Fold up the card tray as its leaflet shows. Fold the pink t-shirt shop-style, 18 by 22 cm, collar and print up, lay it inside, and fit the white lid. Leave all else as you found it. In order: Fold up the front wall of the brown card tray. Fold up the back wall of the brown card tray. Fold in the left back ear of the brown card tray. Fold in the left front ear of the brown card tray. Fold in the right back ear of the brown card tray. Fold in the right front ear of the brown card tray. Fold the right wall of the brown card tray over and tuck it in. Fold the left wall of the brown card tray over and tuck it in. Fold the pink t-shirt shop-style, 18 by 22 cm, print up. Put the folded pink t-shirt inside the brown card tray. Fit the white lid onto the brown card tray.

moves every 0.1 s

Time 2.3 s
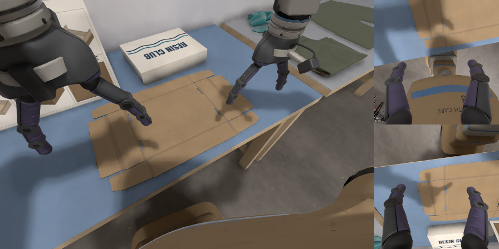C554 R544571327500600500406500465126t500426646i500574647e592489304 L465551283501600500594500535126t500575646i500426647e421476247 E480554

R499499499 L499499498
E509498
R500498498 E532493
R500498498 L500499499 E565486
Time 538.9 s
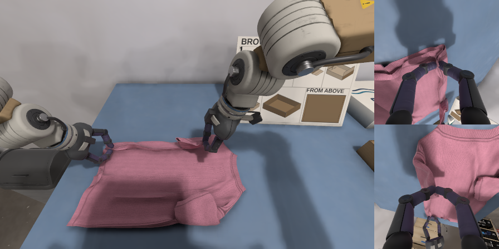C545 R513587319476596517504519402000t500491643i500503642e579503291 L439603325521588543500456590000t500510645i500493644e376525277 E500545

R501499496502499499500 L501498498501500500500
R501500492503499499500 L501498497502500500500
R501500487505498499500 L501498495503500500500
R501501483506498499500 L501498494503500500500
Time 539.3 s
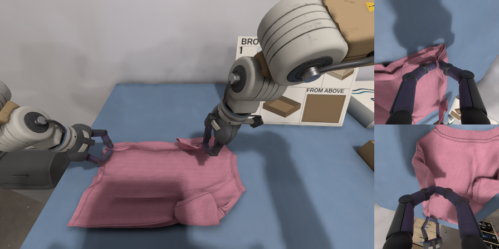C545 R513588317477595521506523403000t500491643i500503642e579502291 L439603324522587545501454589000t500510645i500493644e376525276 E500545

R501502482506498498500 L501499494503500501500t500487494
R500504483506498498500 L501499495503500501500
R500507485506498497500t500525485i500469477 L501499495503500500500
R501511487506498497500 L500500495503500500500
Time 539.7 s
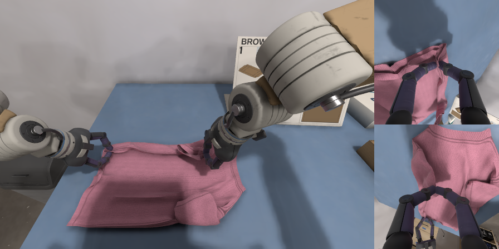C545 R513590310479593529509531406000t500492643i500502642e575501290 L439603323521585548501450587000t500510645i500493644e375526276 E500545

R501513487506498496500 L501501495503500500500i500516493
R501513487506498496500 L501501496503500500500
R500514489506499497500 L501501496503500500500
R500515491506499498500t500499503i500504505 L501501496
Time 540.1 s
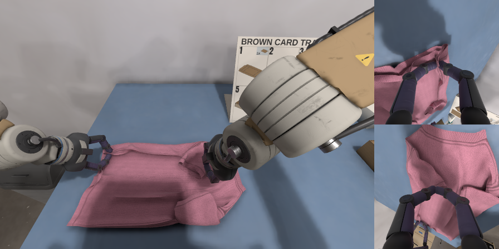C545 R513596305483591537514539409000t500493643i500502642e567502291 L439604321521583552501447585000t500510645i500494644e374527276 E500545

R501510494
R501503497501500499500t500501502i500502504
Rt500504499i500499500
Rt500515493i500480490
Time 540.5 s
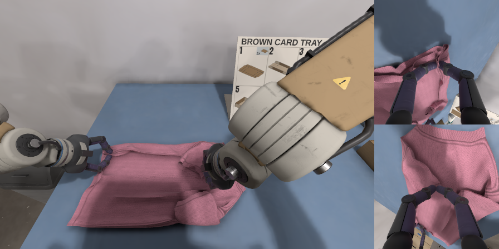C545 R513599304485591540515542410000t500492647i500506647e562503291 L439605321521583552501446584000t500510645i500494644e374528276 E500545

R501499499500499500500t500519490i500474485
R502498501499496498500t500511495i500484492
R503496504498493496500t500507496i500489494
R504494506496490493500t500503497i500494496
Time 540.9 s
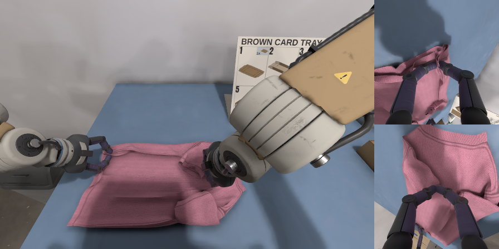C545 R513599305486592537521540411000t500493646i500505646e564503292 L439605321521583552501446584000t500510645i500494644e374528276 E500545

R504493508496487491500t500496499i500504499
R504493509496486491500t500493500i500509501
R505494508495486491500t500492501i500510502
R505494508495486491500t500495501
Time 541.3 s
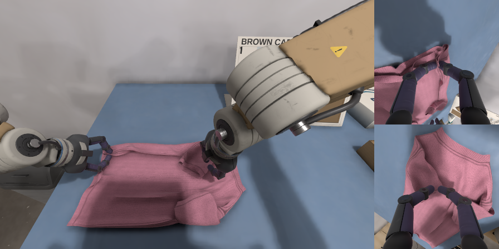C545 R515597309492596528543529415008t500486645i500511646e567502291 L439605321521583552501446584000t500510645i500494644e374528276 E500545

R505493509496486491500t500497500i500505500
R504494508496487491500
R504496508496486492500t500498500i500502500
R504498507496485495500
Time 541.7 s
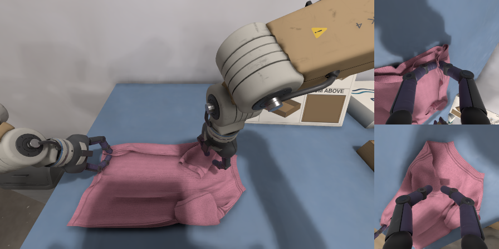C545 R517595313499598521563517425016t500483646i500516646e565501290 L439605321521583552501446584000t500510645i500494644e374528276 E500545

R504499507495484497500i500502500
R504500507495484498500i500501500
R503500507496483499500t500499500i500502500
R502500506496483499500i500501500
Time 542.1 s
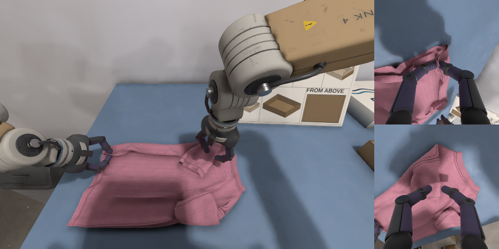C545 R518595316498599513581509442018t500482646i500518647e566501291 L439605321521583552501446584000t500510645i500494644e374527276 E500545

R503501506496484498500t500498500i500502500
R503501507495484498500
R503501507495483499500t500498500i500502500e493501500
R503501506496484499500
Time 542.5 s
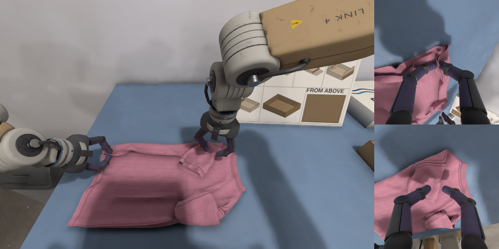C545 R519596319499600505593503463022t500480646i500519647e564502291 L439605321521583552501446584000t500510645i500494644e374527275 E500545

R503500506496485499500t500498500i500502500
R502500505497487499500i500501500
R502500503498491499500
hold
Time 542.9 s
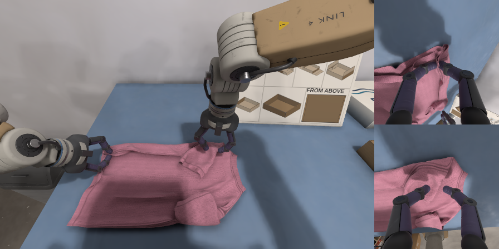C545 R519597321500600500598500481026t500478646i500521647e562502291 L439605321521583552501446584000t500510645i500494644e374527275 E500545

hold
R502501499500503500500
R503504499500506500500
R504508499500509500500
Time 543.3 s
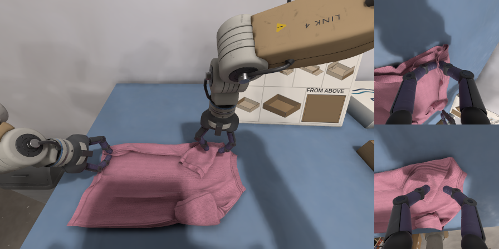C545 R520598322500600500597500478026t500478646i500521647e562503292 L439605321521583552501446584000t500510645i500494644e374527276 E500545

R504510499500510500500
R504511499501508500500
R503510498501505501500
R502508498500503501500
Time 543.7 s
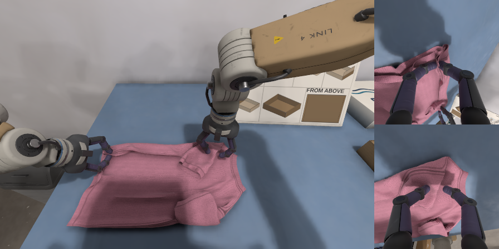C545 R521603321500600500594500466026t500478646i500521647e563507293 L439605321521583552501446584000t500510645i500494644e374527275 E500545

R501506499500502500500
hold
hold
hold
hold
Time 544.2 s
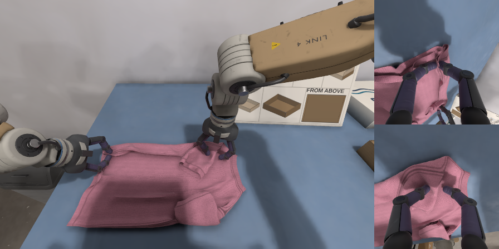C545 R521605321500600500594500465026t500478646i500521647e563508294 L439605321521583552501446584000t500510645i500494644e374527275 E500545

hold
R501500499
R501501499
R501501499
R501501499
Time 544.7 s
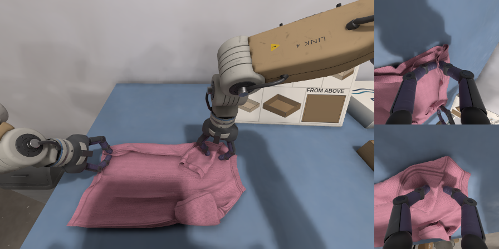C545 R521605322500600500594500465026t500478646i500521647e563509294 L439605321521583552501446584000t500510645i500494644e374527275 E500545

hold
R501501499
hold
Ri500499500
Rt500505499i500491497
R500501499t500511497i500482494
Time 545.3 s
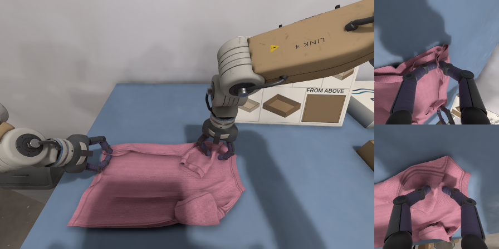C545 R521606322500600500594500465018t500481645i500516645e563509294 L439605321521583552501446584000t500510645i500494644e374528276 E500545

Rt500518493i500473488
R500500499t500519492i500473486
R500500499t500514494i500482491
R499500499t500511496i500486494
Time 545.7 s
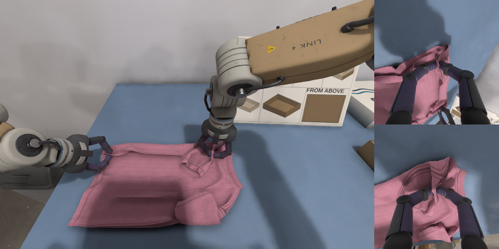C545 R520606322500600500594500465000t500489643i500506642e562509295 L439605321521583552501446584000t500510645i500494644e374527276 E500545

Ri500486494
R499500500t500512495i500483492
R499501500t500513494i500482491
R499501499t500517492i500477488
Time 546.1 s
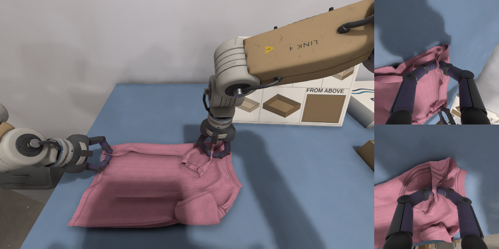C545 R520606322500600500594500465000t500489643i500506643e562510295 L439605321521583552501446584000t500510645i500494644e374528276 E500545

R499501499t500518491i500475486
Rt500522488i500470481
R499500500t500525486i500467477
Rt500525485i500466476
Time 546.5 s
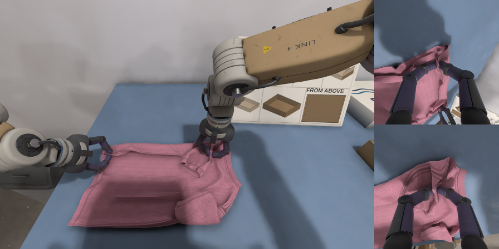C545 R519606323500600500594500465000t500490644i500506643e561510295 L439605321521583552501446584000t500510645i500494644e374528276 E500545

R499501499
R499501499t500525485
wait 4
R501500499
hold
hold
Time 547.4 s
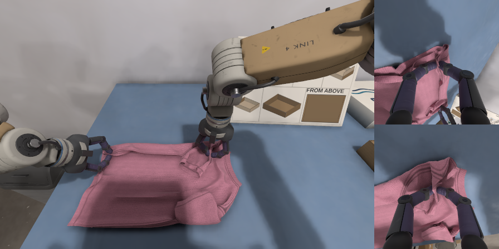C545 R519606323500600500594500465000t500490643i500506643e561510295 L439605321521583552501446584000t500510645i500494644e374528276 E500545

R501499498
R502497498
R503495497
R503492496
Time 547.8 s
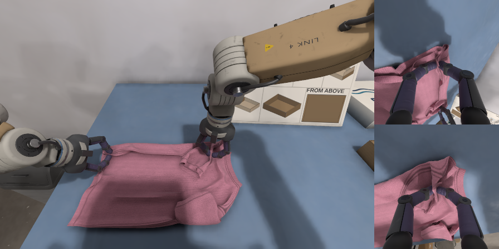C545 R519605322500600500594500465000t500490644i500506643e561509294 L439605321521583552501446584000t500510645i500494644e374527275 E500545

R503491496 Li500516492
R503491497
R503493497
R503495497
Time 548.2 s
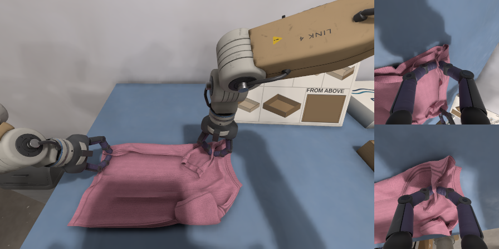C545 R520602321500600500594500465000t500490644i500506643e563507293 L439605321521583552501446584000t500510645i500494644e374527275 E500545

hold
hold
R501498499
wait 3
R501500499
R499503500
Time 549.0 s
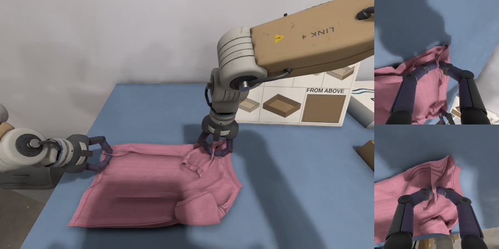C545 R520602321500600500594500465000t500490644i500506643e563506293 L439605321521583552501446584000t500510645i500494644e374527275 E500545

R498506502
R497508503
R497508502
R499504501
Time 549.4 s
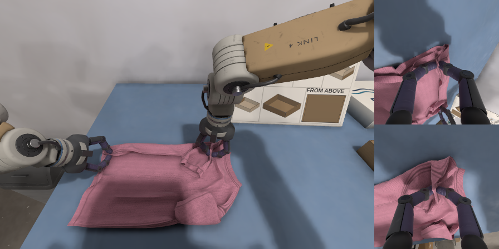C545 R519605322500600500594500465000t500490644i500506643e561509294 L439605321521583552501446584000t500510645i500494644e374527275 E500545

hold
hold
hold
R500500499
hold
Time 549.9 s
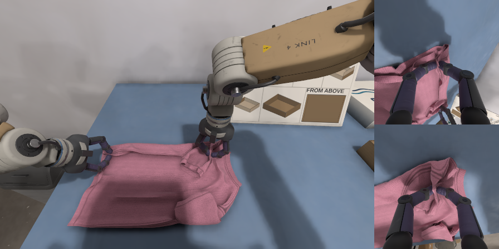C545 R519606322500600500594500465000t500490644i500506643e561510294 L439605321521583552501446584000t500510645i500494644e374527276 E500545

R501500499
R501500499t500523487i500468479
Rt500519490i500474485
R501500499t500516492i500478488
Rt500514493i500481490
Rt500513494i500482491
R502500499t500509497i500488495
R503500498t500501500i500500501
Rt500495502i500508503
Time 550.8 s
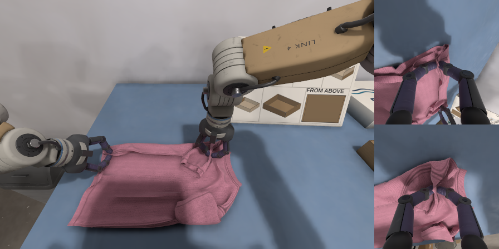C545 R519606322500600500594500465001t500489644i500507644e561510295 L439605321521583552501446584000t500510645i500494644e375528276 E500545

R503500498t500492502i500511503
R504500498t500492502i500512503
Rt500490502i500508501
R502500498t500491502i500503501
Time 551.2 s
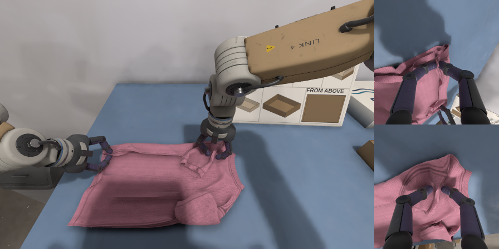C545 R520606322500600500594501465018t500484645i500518647e562509295 L439605321521583552501446584000t500510645i500494644e374528276 E500545

R503500498t500490502i500503500
Ri500503500
R503500498t500492501i500505500
R503500497t500493501i500503500
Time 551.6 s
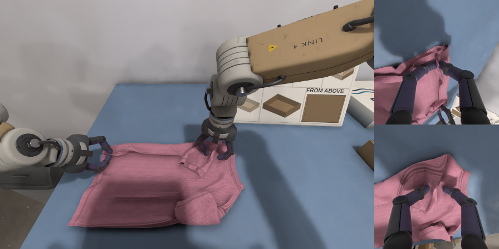C545 R521606322500600500594501465027t500477646i500521647e563509295 L439605321521583552501446584000t500510645i500494644e374528276 E500545

Rt500493501i500502500
R502500498
R503500498t500494500i500503500
R503500498
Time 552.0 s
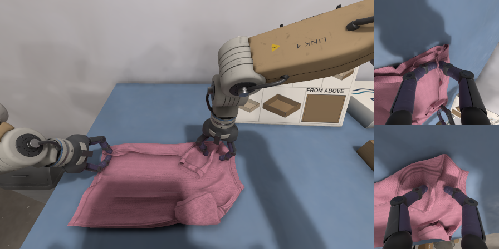C545 R521606321500600500594501465034t500472646i500523647e564509295 L439605321521583552501446584000t500510645i500494644e374528276 E500545

R503500498i500502500
Ri500498500
Rt500505499i500492498
Rt500512497i500484495
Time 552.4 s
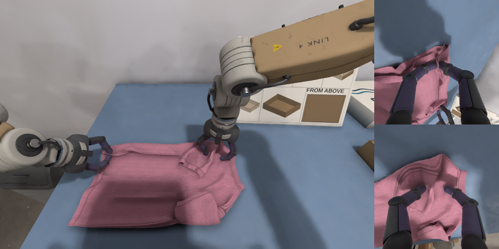C545 R522606321500600500594501465034t500470646i500522646e564509295 L439605321521583552501446584000t500510645i500494644e374528275 E500545

Rt500516496i500480493
Rt500510498i500488496
Rt500493503i500515504
Rt500488505
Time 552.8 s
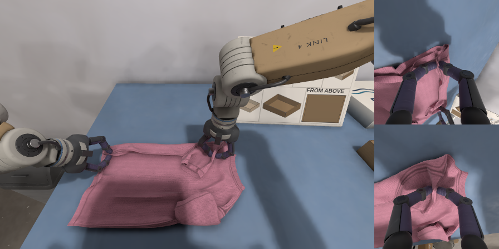C545 R522606321500600500594500465010t500482644i500509642e564509294 L439605321521583552501446584000t500510645i500494644e374527275 E500545

Rt500488504
Rt500491502
hold
hold
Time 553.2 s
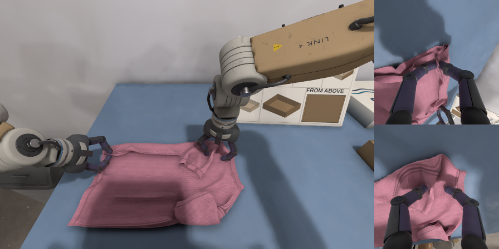C545 R522606321500600500594500465036t500472647i500524646e564509295 L439605321521583552501446584000t500510645i500494644e374528276 E500545

hold
Rt500498501
hold
R500500499499500498500t500499500
R500499498499500497500
R499499498498500495500t500500501
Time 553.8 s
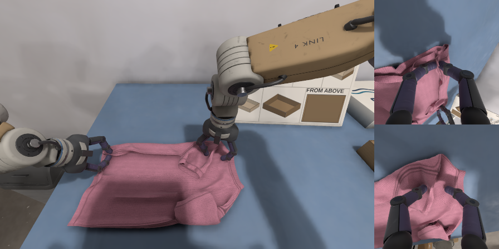C545 R522605321502600499594498465036t500472646i500525646e562509294 L439605321521583552501446584000t500510645i500494644e374528276 E500545

R499499498498500494500t500501500
R499498498498499493500
R499499498498499494500t500506500i500496501
R499499499498500496500t500506500
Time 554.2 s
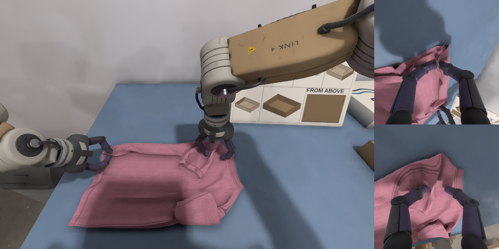C545 R521605321510599497593489466033t500475646i500524646e554509293 L439605321521583552501446584000t500510645i500494644e375527276 E500545

R500499499499500497500t500506500i500495500
R500500499t500503499i500496499
R499500499t500509497i500487496
R499499500t500502499i500496499
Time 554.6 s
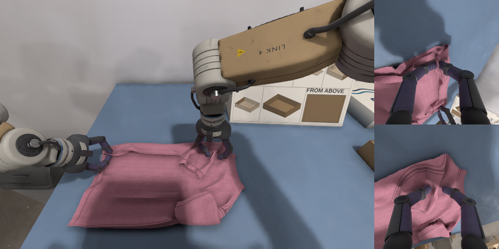C545 R520605321513599496593487466017t500483645i500517646e551510293 L439605321521583552501446584000t500510645i500494644e375527276 E500545

R499499500500500499500t500509497i500487495
R499499499t500499501i500500501
R499499499t500508497i500487495
R499499500t500518492i500475487
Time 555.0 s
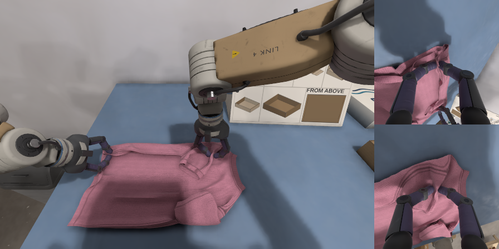C545 R520605321514599495593486466004t500488644i500509644e550510292 L439605321521583552501446584000t500510645i500494644e375527276 E500545

Rt500525486i500466477
R499499499t500524487e498506502
R499499499t500524486i500467477e498508503
R499500500t500525485i500466476
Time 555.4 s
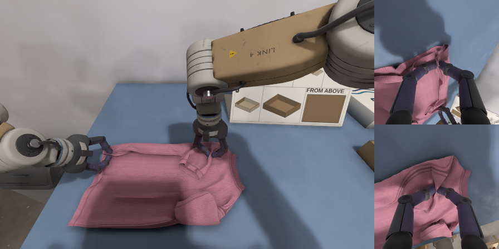C545 R519605322514599495593486466000t500491643i500507643e549512293 L439605321521583552501446584000t500510645i500494644e375527276 E500545

hold
R500499499
hold
hold
R500499499
